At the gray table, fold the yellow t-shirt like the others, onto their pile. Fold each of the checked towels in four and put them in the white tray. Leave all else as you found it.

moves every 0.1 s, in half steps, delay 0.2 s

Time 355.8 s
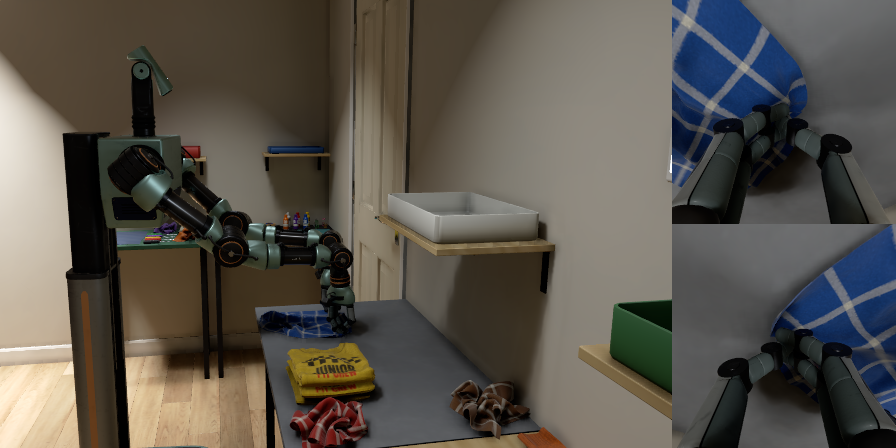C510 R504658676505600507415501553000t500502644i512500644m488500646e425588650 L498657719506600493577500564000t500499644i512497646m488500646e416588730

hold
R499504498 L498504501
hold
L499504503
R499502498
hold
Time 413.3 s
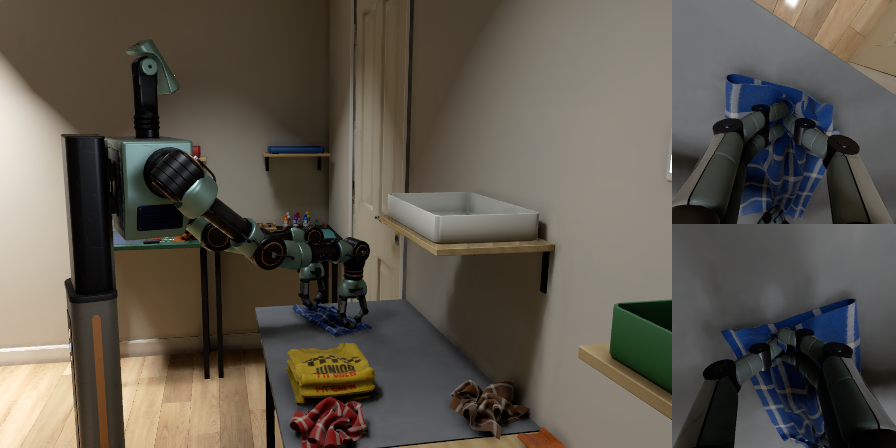C510 R511657689497600503406498467000t500490644i512501645m488501647e450586639 L479656733503600492580503560000t500508646i512496646m488495647e403593710

R503496501t500503497i500505499m500503498 L501498502t500497495i500498498m500500497
R503496501t500483501i500519501m500521500 L504498503t500518499i500481500m500482499
R503498501t500475502i500525502m500528501 L504498505t500526500i500475501m500475500
R504498500t500476502i500524502m500524501 L504498505t500526502i500475501m500475501
R504498500t500488500i500517500m500516500 L504498503t500513500i500485500
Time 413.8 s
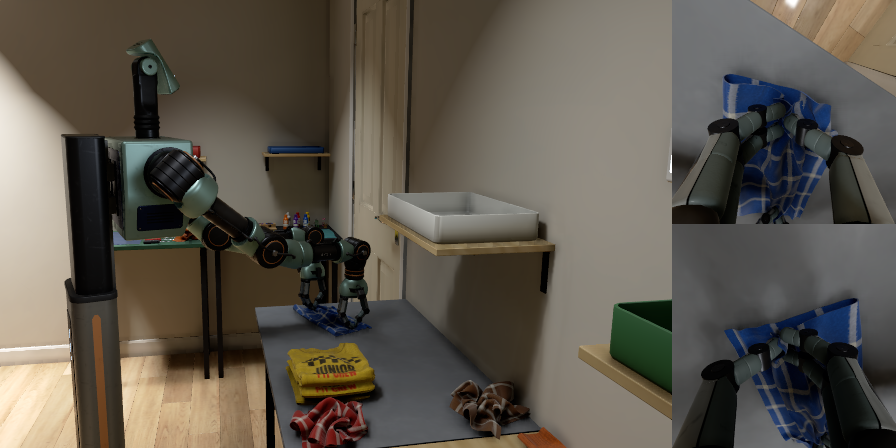C510 R511657689497600503406498467002t500488644i512507645m488507646e451585639 L480657734503600492580503560002t500511644i512491645m488491646e403592711

R504498500i500509500 L504498503t500504500m500493500
R503496501 L502498504i500498500m500498500
R503496501 L502498504
R503498501 L504498503
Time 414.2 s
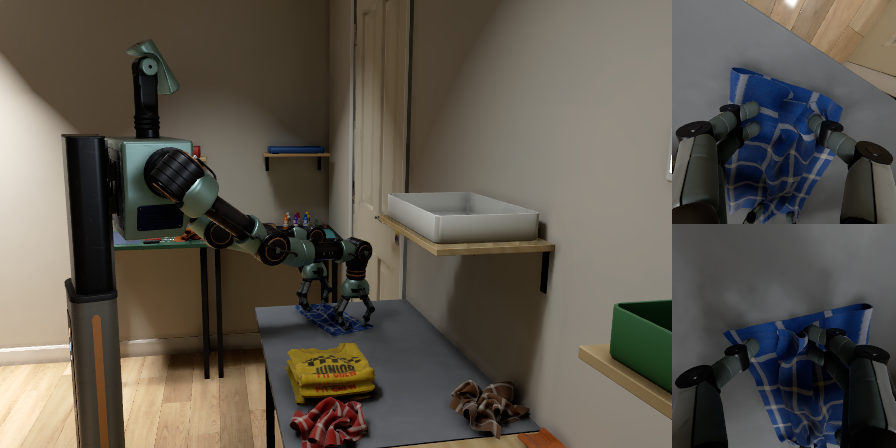C510 R513657689497600503406498467049t500466645i512531647m488532647e452583640 L481657734503600492580503560049t500534645i512467646m488467647e405591712

R504498500 L504500503
R504498500 L504500503
R504498500 L504500503
R503498501 L502500504
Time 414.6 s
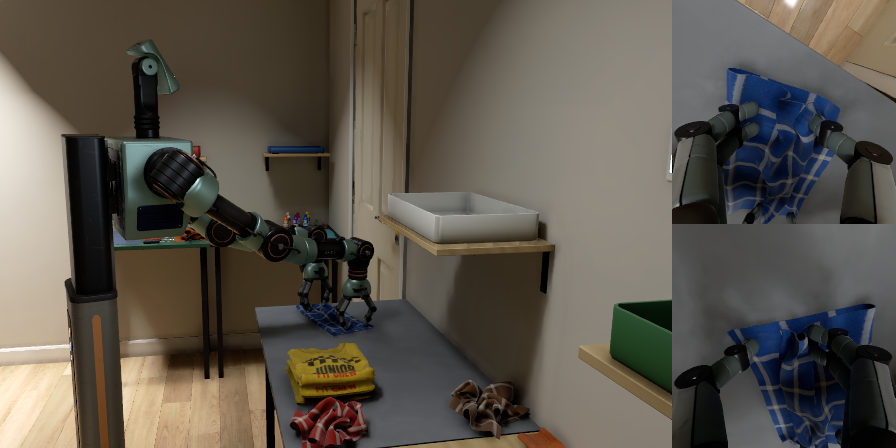C510 R514657690497600503406498467050t500465645i512532647m488533647e454581640 L482657735503600492580503560050t500534645i512467647m488467647e406590713

R503496501 L502500504
R503498501 L504500503
R504498498 L504500503t500501501
R504498500 L502500504t500502501
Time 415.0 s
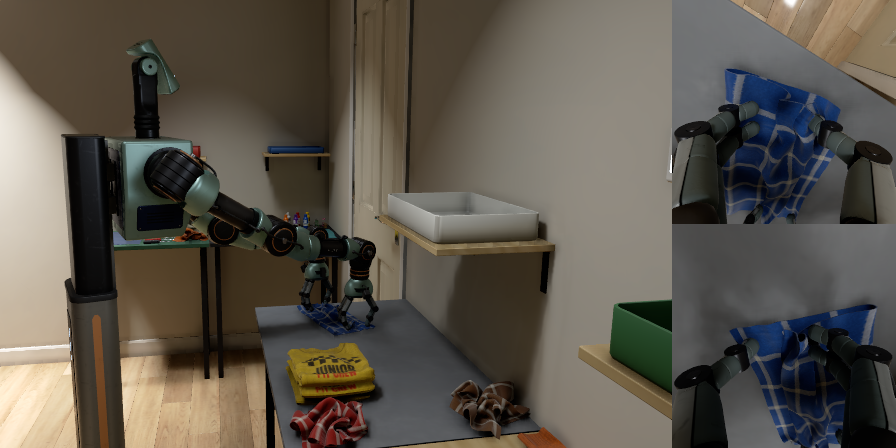C510 R515657691497600503406498467050t500465645i512533647m488533647e457577641 L483657736503600492580503560049t500533645i512467647m488467647e407588714

R504498500 L502500504
L502500504
R498496496 L502502504
Lt500503500
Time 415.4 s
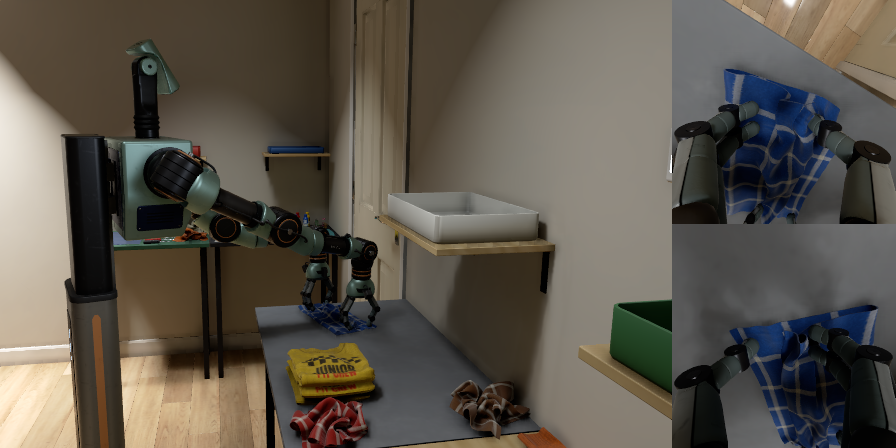C510 R517657691497600503406498467050t500465645i512533647m488533647e461571643 L484657737503600492580503560049t500533646i512467647m488467647e408586715

hold
hold
hold
R497486499 L496488497
R497474499 L496476497
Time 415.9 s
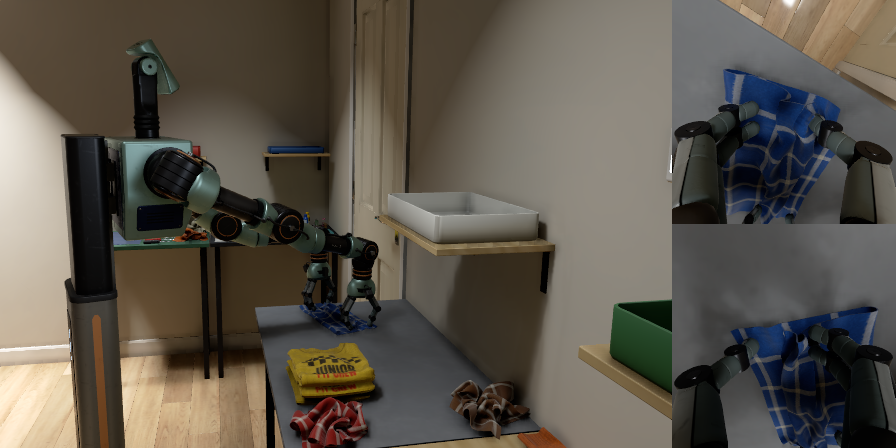C510 R517657691497600503406498467050t500465645i512533647m488533647e461570643 L485657737503600492580503560049t500534645i512467647m488467647e409585716

R497458499 L497458499t500501500
R494446496 L495448498t500499500
R494438496 L496440497
R494442496 L499442498
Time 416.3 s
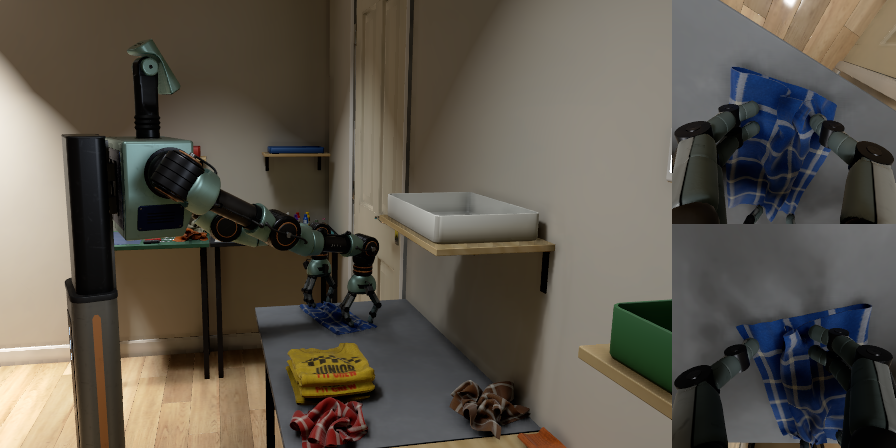C510 R518653691497600503406498467051t500465645i512533647m488533647e458575642 L485653737503600492580503560051t500536646i512467647m488467647e408586715

R497462499 L499462498t500499500
hold
L497498499
hold
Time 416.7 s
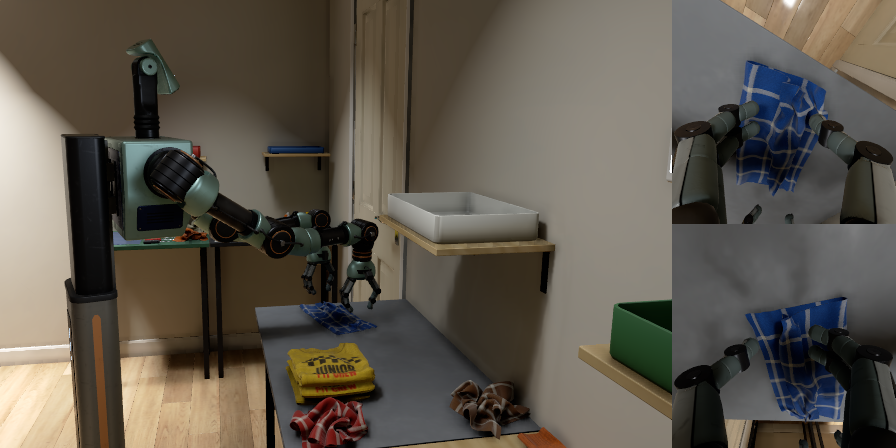C510 R517642691497600503406498467051t500465645i512533647m488533647e455579641 L485643737503600492580503560051t500535646i512467647m488467647e408587714

B499500500
B490500500
B476500500
B464500500
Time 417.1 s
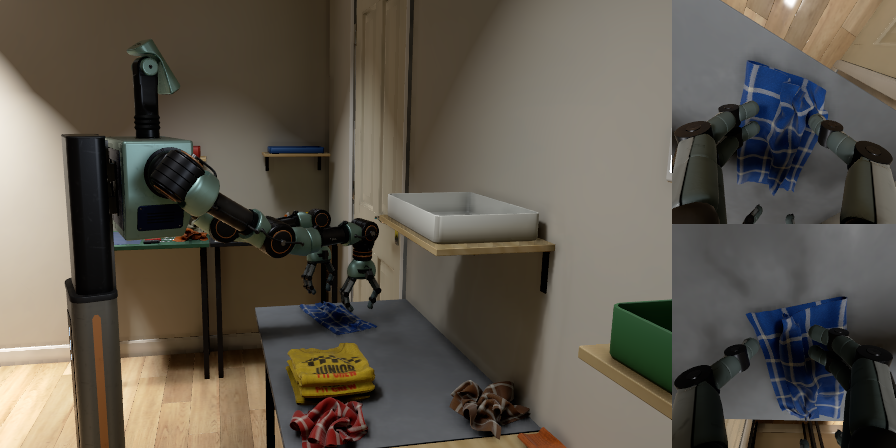C510 R517642691497600503406498467051t500465645i512533647m488533647e455579641 L485643737503600492580503560050t500534646i512467647m488467647e408587714

B462500500
B472500500
L500500500
hold
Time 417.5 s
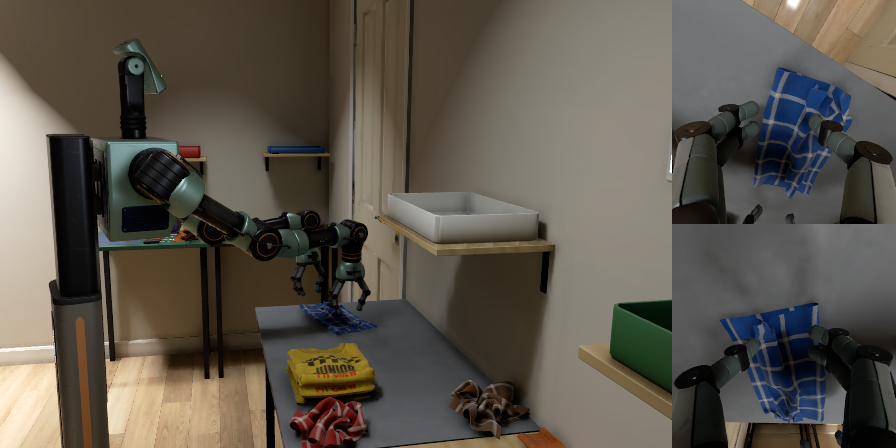C510 R506642685497600503406498467051t500465645i512533647m488533647e444580635 L474642731503600492580503560050t500534646i512467647m488467647e397587708

hold
hold
hold
R486488493
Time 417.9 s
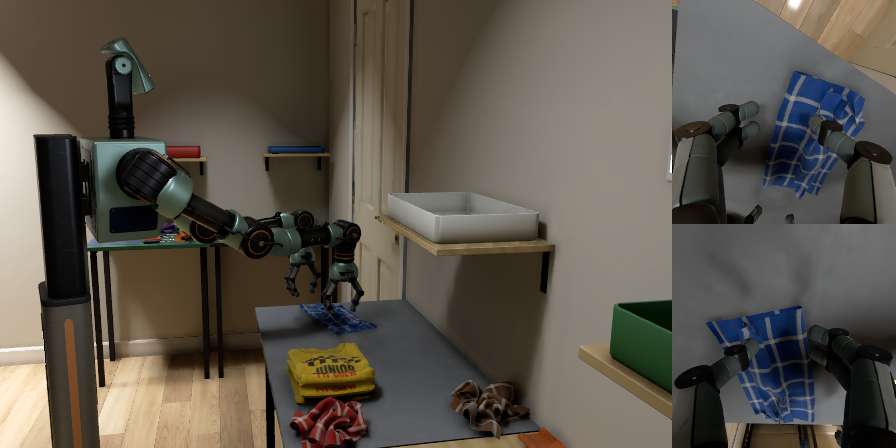C510 R505643684496600502406497467051t500465645i512533647m488533647e443578634 L472643731502600491580503560050t500534646i512467647m488467647e395586707

hold
hold
hold
hold
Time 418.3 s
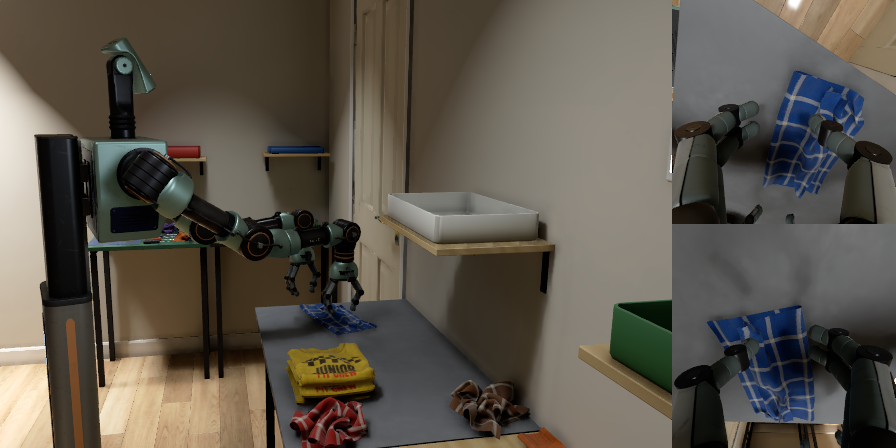C510 R503642684497600503406498467051t500465645i512533647m488533647e442579634 L471642730503600492580503560050t500534646i512467647m488467647e395587707

R485512496500498496500t500502500i500497500m500497500 L496510502506502499500t500497500i500502500m500503500
R470528492501496493500t500505500i500495500m500495500 L494524507510504498500t500495500i500505500m500505500
R463536493500496491500i500495500m500495500 L493534508512504497500t500495500i500505500m500505500
R473532495500496491500t500505500i500495500m500495500 L495534509512502497500t500495500i500505500m500505500
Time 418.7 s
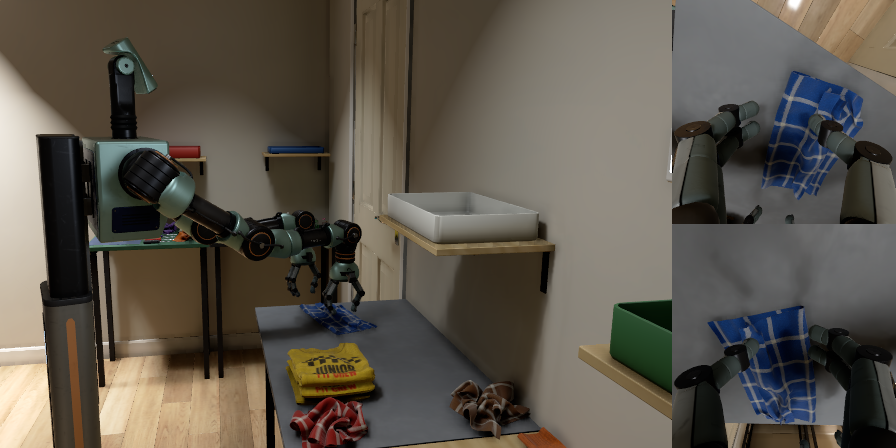C510 R504643684498600503406499466050t500466645i512532647m488533647e441580634 L472644731503600493580502560049t500534646i512467647m488468647e395587707

R481532498t500505500i500495500m500495500 L497532504508502498500t500495500i500505500m500505500
R488530497501498497500t500505500m500496500 L499528503t500497499i500502499m500502499
R494524496t500506499i500495499m500495499 L498522501502500499500t500489497i500508498m500508498
R496518497t500501500i500499500m500499500 L498518501t500496499i500502499m500502499
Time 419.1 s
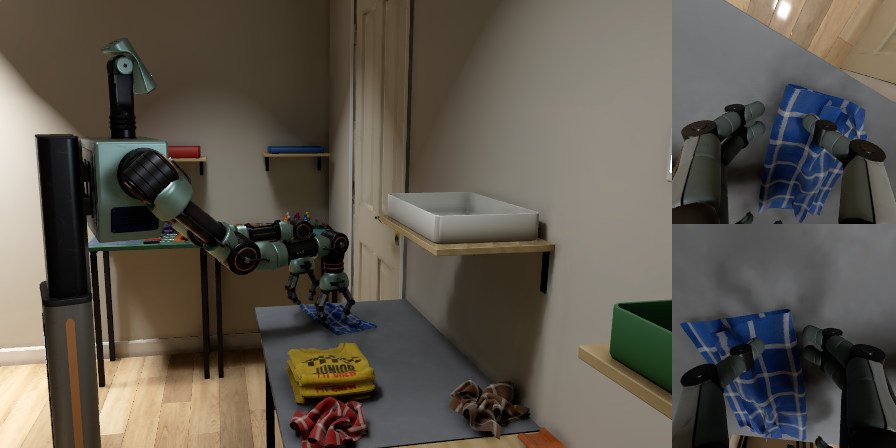C510 R498651683503600503407504464037t500472645i512526647m488527647e433588633 L471651732504600500581496558037t500527646i512473647m488474647e394589705

R499514498 L497514499t500492498i500506499m500506499
R499512498 L497512499t500504501i500498501m500498501
R497510499 L497508499
L497506499t500506502
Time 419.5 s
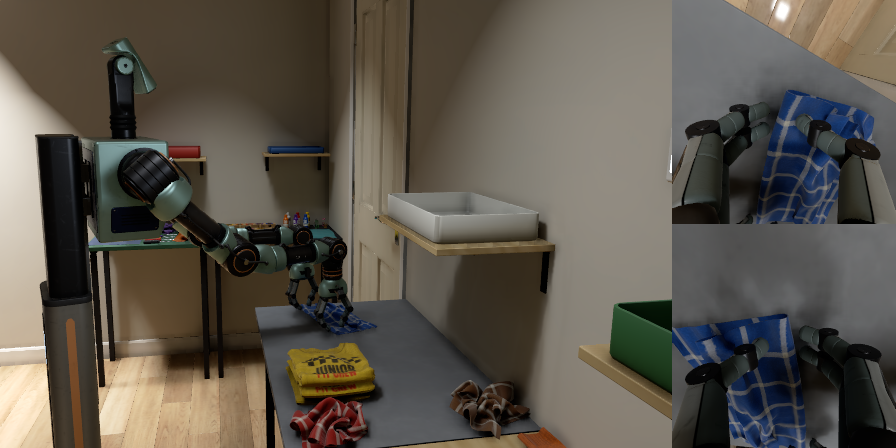C510 R498655683503600503407504464031t500475645i512523647m488524646e433589632 L471655733505600501581496558025t500520644i512478645m488478645e394588706

R497500499
hold
hold
hold
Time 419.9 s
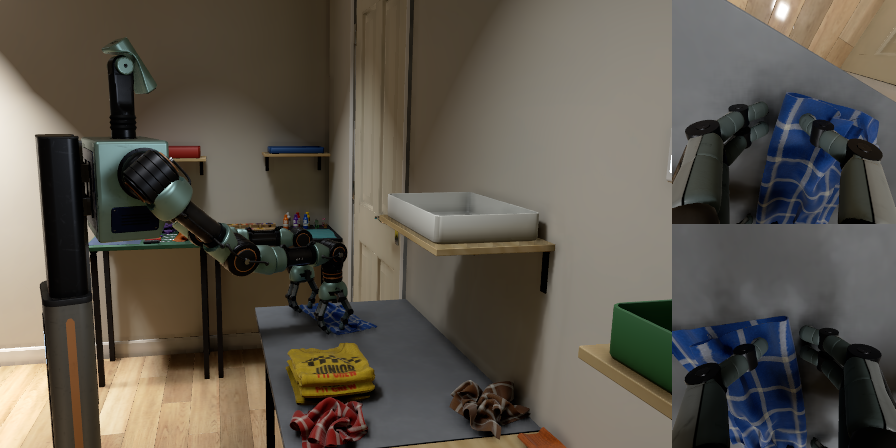C510 R497657683503600503407504464032t500475645i512524647m488524647e433589632 L471657733505600501581496558032t500525645i512476646m488477646e394588706

hold
L496496497
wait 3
R499498498 L498500496
R499500498
L497502499
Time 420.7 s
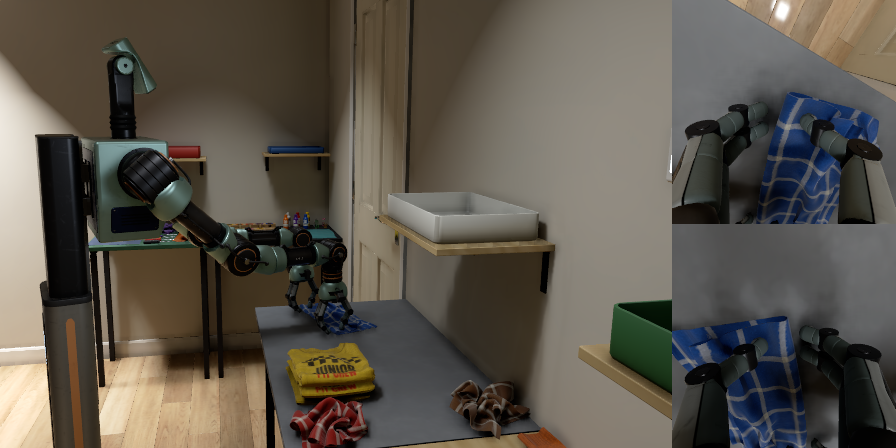C510 R497657683503600503407504464032t500475645i512524647m488524647e433589632 L471657733505600501581496558032t500525646i512476646m488477646e394589706

R497500499 L498502501
L498504501
Li500500501
Ri500501500
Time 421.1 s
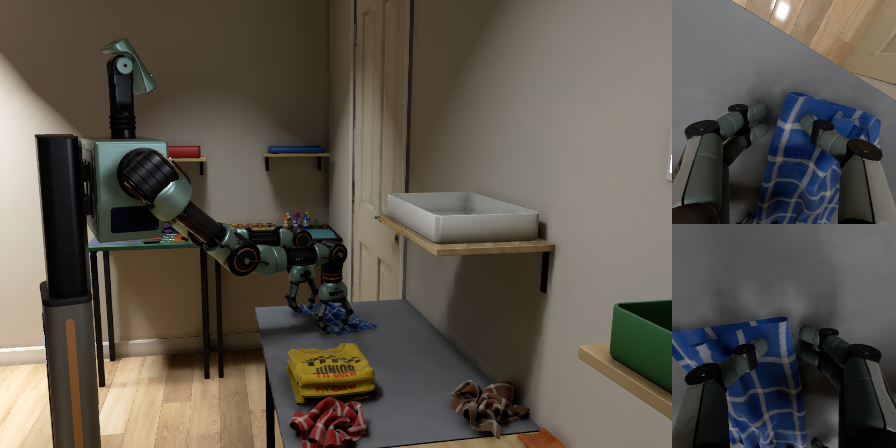C510 R497657683503600503407504464032t500475645i512523646m488524647e433589632 L471657732505600501581496558032t500525646i512476646m488477646e394588706

hold
Ri500502500
R499500498
Ri500502501
R500500500t500504500i500496500m500495500 Lt500495500i500504501m500504501
R503500501 L501504502m500504500
R505500502t500504500m500495500 L502504504t500495500i500505500m500505500
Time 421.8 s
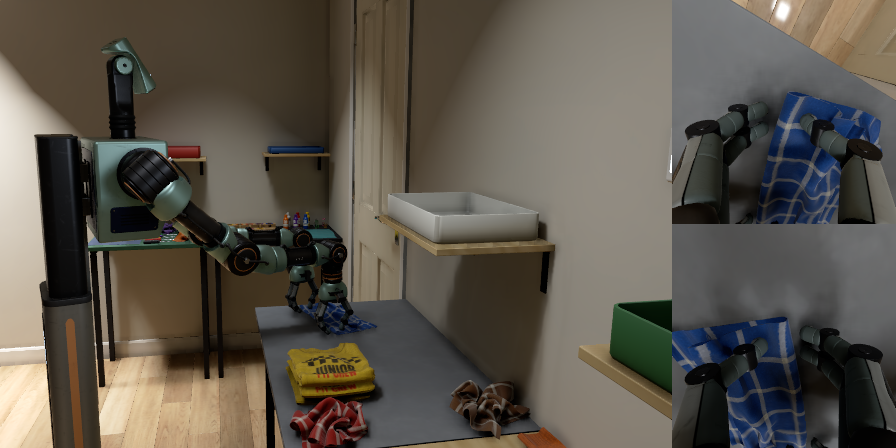C510 R497657683503600503407504464032t500475645i512524646m488524647e433588632 L471657732504600501581496558032t500525646i512476646m488477646e394588706

R505500502t500504500i500496500m500495500 L504502505t500495500i500506500m500505500
R504500503t500504500i500496500m500495500 L502502504t500495500i500506500m500505500
R503500501t500504500m500495500 L502502504t500495500i500505500m500505500
R503500501t500504500i500496500m500495500 L502502504t500495500i500505500m500505500
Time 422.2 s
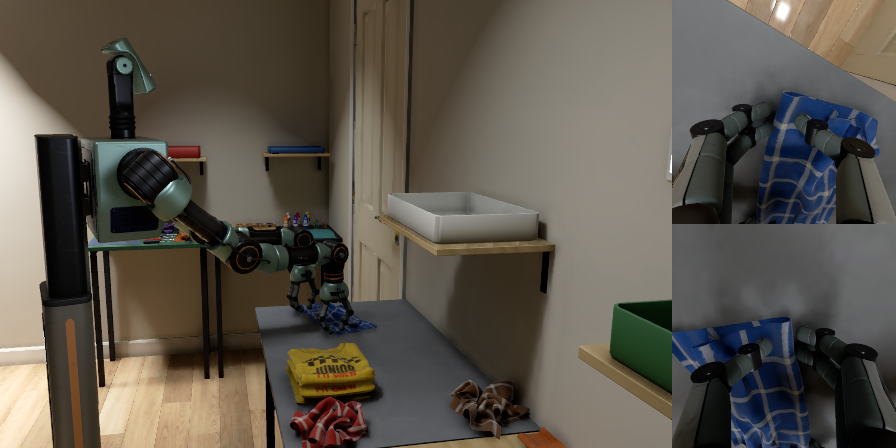C510 R499657683503600503407504464021t500480645i512519646m488518647e435587632 L472657733504600501581496558020t500518646i512480647m488482647e395587707

R504500500t500504500m500495500 L502502504t500495500i500505500m500505500
R505500502t500504500i500496500m500495500 L502502504t500495500i500505500m500505500
R504500500t500504500i500496500m500495500 L502502504t500495500i500505500m500506500
R502500499t500504500m500495500 L501502502t500495500i500505500m500506500
